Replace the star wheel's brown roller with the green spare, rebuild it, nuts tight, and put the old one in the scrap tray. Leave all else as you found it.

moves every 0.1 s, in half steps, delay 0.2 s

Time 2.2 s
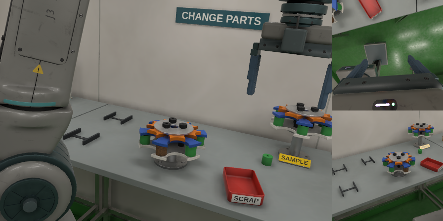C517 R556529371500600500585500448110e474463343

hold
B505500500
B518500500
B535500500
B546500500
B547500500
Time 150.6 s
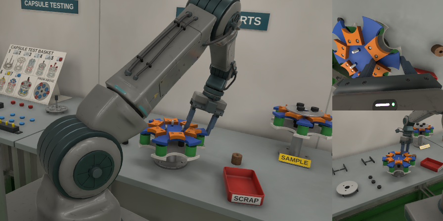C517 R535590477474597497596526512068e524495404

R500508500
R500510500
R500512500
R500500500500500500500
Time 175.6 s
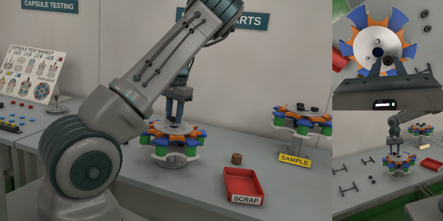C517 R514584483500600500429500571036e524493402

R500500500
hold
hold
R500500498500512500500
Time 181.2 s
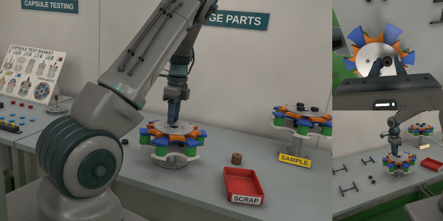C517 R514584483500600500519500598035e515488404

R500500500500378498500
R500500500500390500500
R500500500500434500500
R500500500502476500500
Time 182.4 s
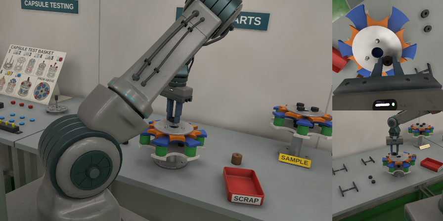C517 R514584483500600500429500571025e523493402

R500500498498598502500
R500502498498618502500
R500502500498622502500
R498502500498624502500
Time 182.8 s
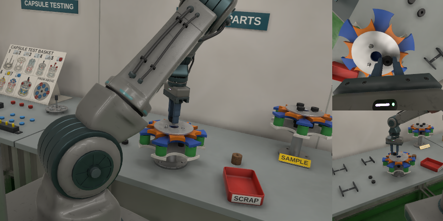C517 R514584483500600500481500598025e519489403

R498502500498622502500
R500504500498622502500
R500504502498622502500
R500504502498622502500
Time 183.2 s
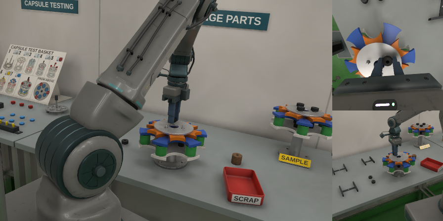C517 R514584483500600501565499576025e510485404

R500504502498622502500e472494512
R500504502498622502500
R502504502498624502500
R502506502498624502500
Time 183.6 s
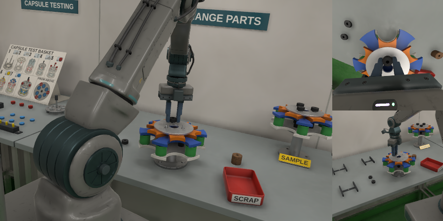C517 R514584483501600500600499508025e504483406

R502506502498622502500
R504506502500622502500
R504506502500622500500
R504506502500622500500
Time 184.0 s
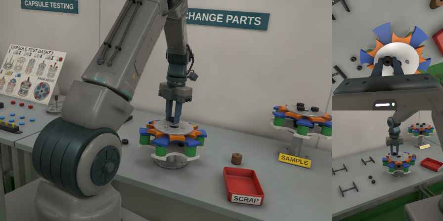C517 R514584483500600500560500420025e495482409

R504508500498622500500e476502512
R504508500498624500500e478502512
R504508498498624500500
R504508498498622500500
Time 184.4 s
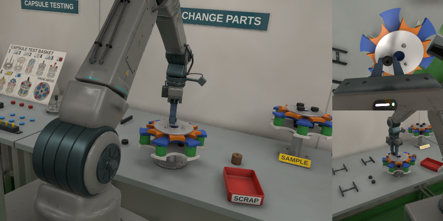C517 R513583483500600500475500403025e489481411

R504508498498622500500
R504508496498622500500
R504508496498612500500
R504508496498568502500
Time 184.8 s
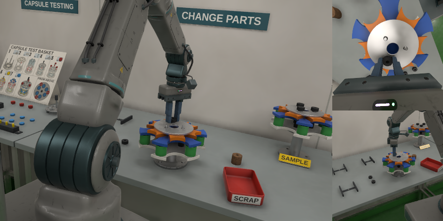C517 R514583484501600501409501459025e483481414

R504508496498524502510
hold
hold
hold
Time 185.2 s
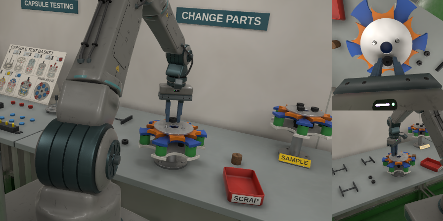C517 R514584483500600500401500489036e480482415

R498500498500488500500
R498500500500446500500
R500500500500402500500
R500500500500380500500
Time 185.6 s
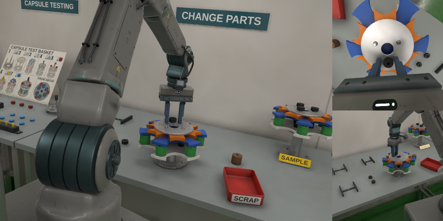C517 R514584483500600500402500481035e481482415

R500500500500378500500
R498500500502378500500
R500498500502378500500
R502498500500378500500e538502486
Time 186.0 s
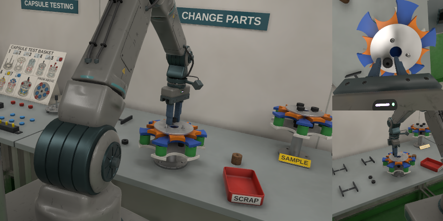C517 R514585483500600500460500408035e488481412

R502498502500378500500
R500500502500378500500
R498500500500378500500
R500500500500378500500
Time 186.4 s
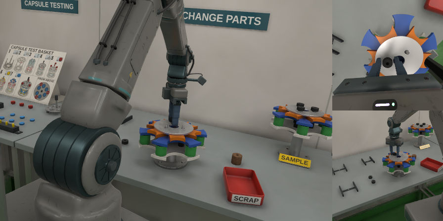C517 R514584483501600500546500411035e495482410

R502500498500378500500
R500498498500378500500
R498498500500378500500
R500498502502378500500
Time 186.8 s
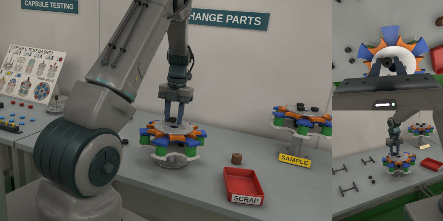C517 R514584483500600500598500481035e502483407

R500500500502378500500
R500500498500378500500
R500500500500378498500e542516490
R500500502502378500500
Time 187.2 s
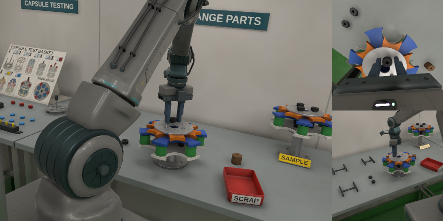C517 R514584483500600500576500565035e509485405

R502498500502378500500
R500498500502378498500
R500498500502378498500
R500500500500378500500
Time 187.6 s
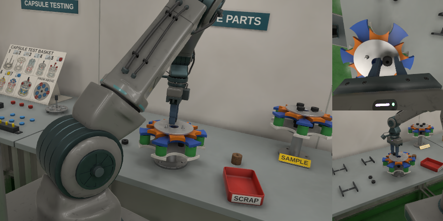C517 R514584483500600500497500600035e517489403

R502500500500388500500
R500500500500432498500
R498500500502476500500
hold
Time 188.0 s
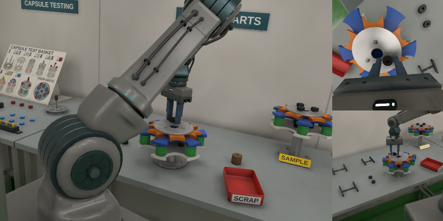C517 R514585483500600500431500572035e524493402

R502500498500500500500
R500500500500500500464
hold
R500500500
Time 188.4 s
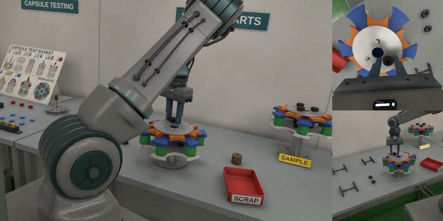C517 R514584483500600500429500571034e524493401

hold
R502500500498512500500
R500500500498556500500
R500500500498598500500
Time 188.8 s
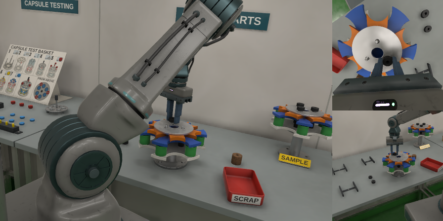C517 R514584483500600500432500573025e524493402

R500502500498618500500e466480506
R500502500498622500500
R500502500498622502500
R500502500498622502500
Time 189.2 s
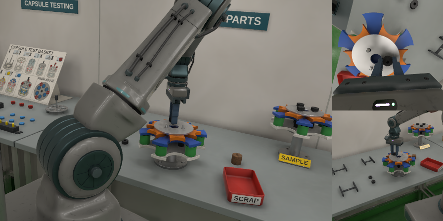C517 R514584483500600500504500600025e517488403

R500504500498622502500
R500504502498624502500
R500504502498624502500
R500504502498622502500e472492512
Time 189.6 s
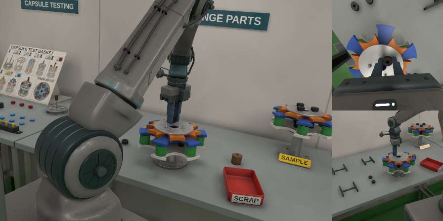C517 R514584483500600500580500559025e508485405

R502504502498622502500
R502506502498622502500
R502506502498622502500
R502506502498622502500
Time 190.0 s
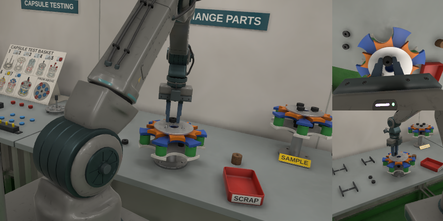C517 R514584483500600500597500475025e501482407

R502506502498624500500
R504506502498624500500
R504506500498622500500
R504508500498622500500e476502510
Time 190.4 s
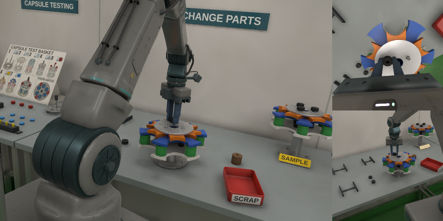C517 R514584483500600500540500408025e494481410

R504508500498622500500
R504508498498622500500
R504508498498622500500
R504508498498624500500
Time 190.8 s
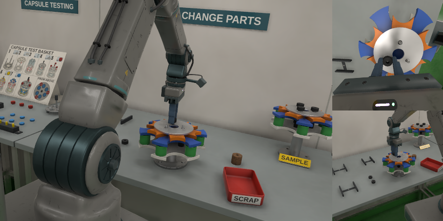C517 R514584483500600501454501411025e488481412

R504508496498624500500
R504510496498612500500
R504508496498568500500
R504508496498524500511
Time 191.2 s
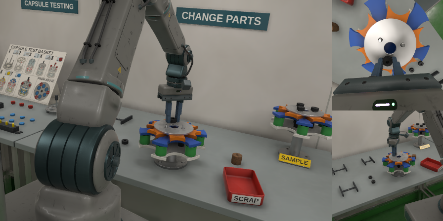C517 R514584483500600501402501478025e481482414

hold
hold
hold
R498502500500488500500
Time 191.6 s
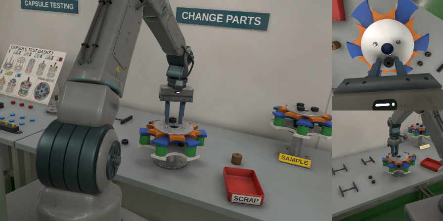C517 R514584483501600500401501489036e480482415

R498502500500444500500
R498502500500402500500
R500502498500380500500
R502502498500376500500
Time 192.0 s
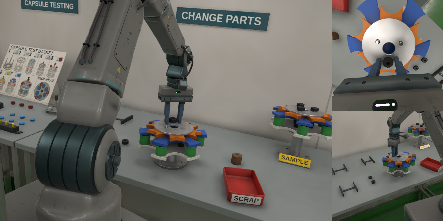C517 R514584483500600500411500454036e483482414

R504502498500378500500e540500488
R502500502500378500500
R500500502500378500500
R498500502500376500500
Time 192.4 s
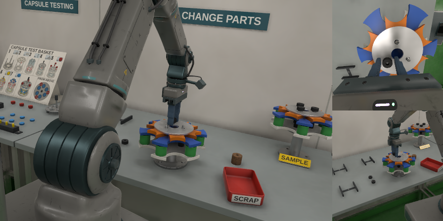C517 R514585483500600500481500402036e490482411

R498500500502376500500
R500500500502378500500
R502500500500378500500
R500500500500378500500
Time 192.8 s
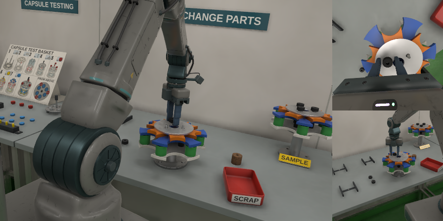C517 R514585483501600500565500424036e496482409

R500498500500378500500
R500498500500378500500
R500498500502378500500
R500500500502378500500e542512488
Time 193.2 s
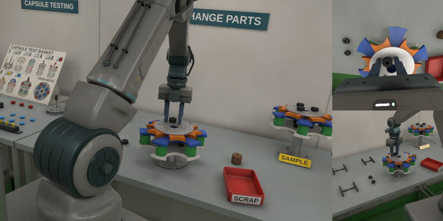C517 R514585483500600500600500503036e503483407

R500500500500378500500
R502498500500378498500
R500500500502378498500
R500498500502378500500
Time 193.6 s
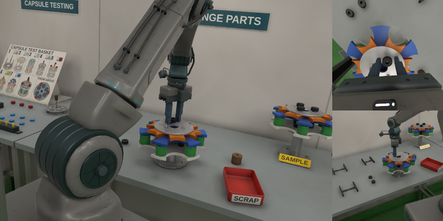C517 R514585483500600500560500580036e511486405

R500500500500378500500
R500500500502378500500
R500498500502378498500
R502498500502390498500e538526490
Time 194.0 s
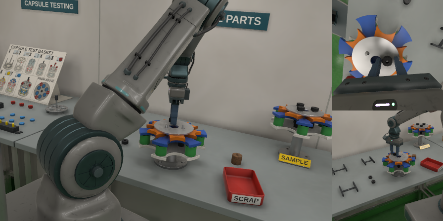C517 R514585483500600500475500597036e519490403

R500500500500432500500
hold
hold
hold
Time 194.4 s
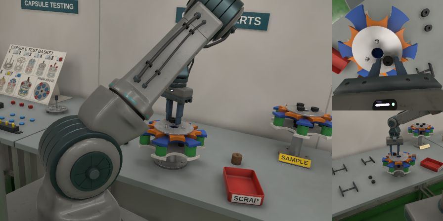C517 R514585483500600500430500571036e524494402

R500500500500500500464
hold
hold
hold
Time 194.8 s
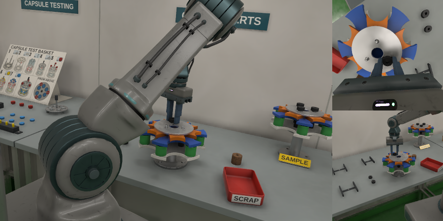C517 R514585483500600500430500571025e524494402

R502500500500512500500
R500500500500552500500
R500500500500594500500
R500502500498614500500
R500502500498618502500
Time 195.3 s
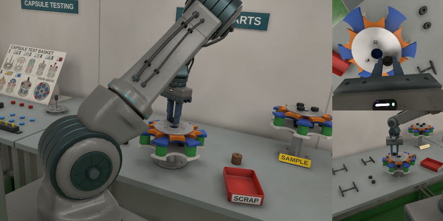C517 R514585483500600500450500586025e521491402

R500502500498618502500
R500502500498618500500
R500504500498618500500e470486510
R500504502498618500500
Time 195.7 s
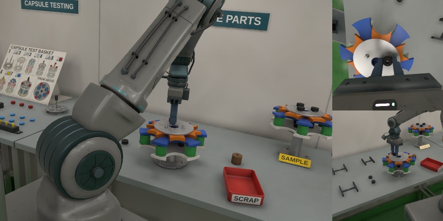C517 R514585483500600500533500595025e512487404

R500504502498618502500
R500504502498618502500
R500504502498618502500
R502506502498618502500
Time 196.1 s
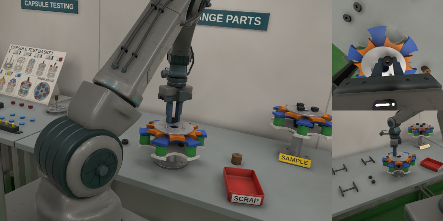C517 R514584483500600500589500546025e507484406

R502506502500618502500
R502506502500618500500
R502506502498618500500
R504506502498616502500
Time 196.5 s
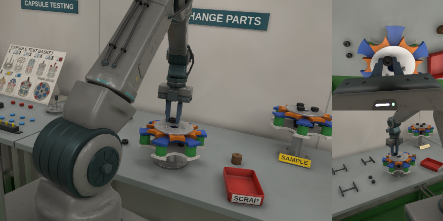C517 R514584483500600500588500453025e498482408

R504506502500612500500e480500510
R504506500500606500500
R504508500500596500500
R504508500500586500500
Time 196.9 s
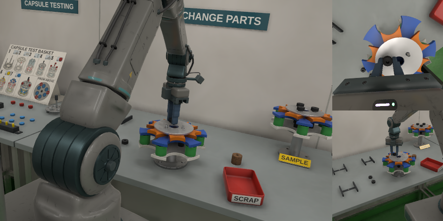C517 R514584483500600500525500403025e493482410

R504508500500576500500
R504508498500562500500
R502508498500536500500
hold
